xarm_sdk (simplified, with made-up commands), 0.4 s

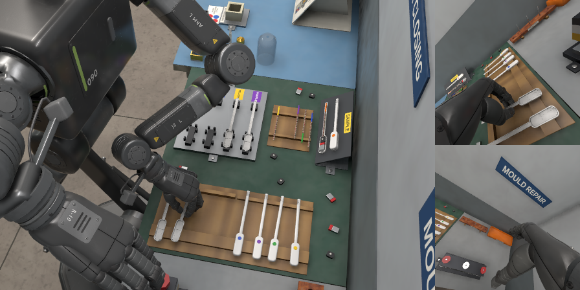R 311 -384 494, 0 0 -100, 100 0 0, 96, tips 15 -12 123, 21 106 124, 4 106 125, -13 107 122, -28 104 102. L 237 -47 28, 4 0 -100, -98 -17 -4, 4, tips 15 -36 124, 24 -54 126, 6 -55 125, -10 -41 59, -21 -41 53. Base. Camera 532 -590 1102, -22 56 -80, 93 36 0
right.set_servo_cartesian([310.7, -383.6, 493.7, -180.0, -0.2, 90.0])
right.set_gripper_position(850)
right.move_thumb(14.9, -12.0, 123.1)
right.move_index(21.1, 105.6, 124.2)
right.move_middle(3.9, 106.3, 125.3)
right.move_ring(-12.5, 106.7, 121.6)
right.move_little(-28.2, 104.4, 102.2)
left.set_servo_cartesian([237.2, -47.2, 28.0, -177.8, -0.3, -80.0])
left.set_gripper_position(35)
left.move_thumb(15.0, -35.8, 124.3)
left.move_index(23.5, -54.0, 125.7)
left.move_middle(6.3, -55.5, 125.2)
left.move_ring(-9.8, -41.1, 58.7)
left.move_little(-21.5, -40.8, 53.1)
base.move(0.0, 0.0, 0.0)

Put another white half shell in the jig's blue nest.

right.set_servo_cartesian([310.7, -383.5, 493.7, -180.0, -0.1, 90.0])
left.set_servo_cartesian([229.5, 15.6, 59.1, -185.9, -0.2, -80.0])
left.set_gripper_position(0)
left.move_thumb(15.9, -43.1, 122.1)
left.move_index(22.4, -49.0, 123.9)
left.move_middle(6.1, -51.7, 123.5)
left.move_ring(-10.0, -40.8, 58.9)
left.move_little(-20.8, -40.0, 53.8)
base.move(-0.1, 0.0, 0.0)
